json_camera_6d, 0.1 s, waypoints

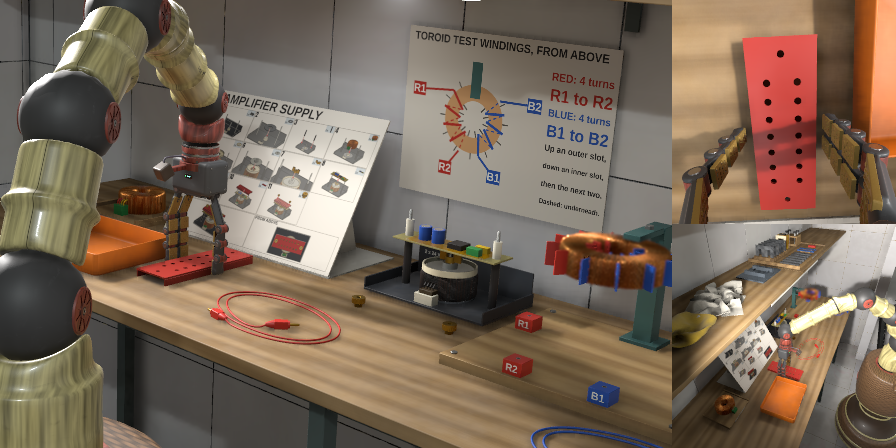R -242 61 1951, -6 97 25, -76 -21 62, 90. Base. Camera 585, 6 -97 -25
{"arm": {"position": [-0.242, 0.061, 1.951], "rotation": [-0.648, 0.149, -0.747, -0.759, -0.208, 0.617], "gripper": 0.090}, "base": [0.000, 0.000, 0.000]}

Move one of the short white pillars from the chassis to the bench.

{"arm": {"position": [-0.242, 0.052, 1.949], "rotation": [-0.658, 0.149, -0.738, -0.750, -0.208, 0.628], "gripper": 0.090}, "base": [0.001, 0.000, 0.000]}
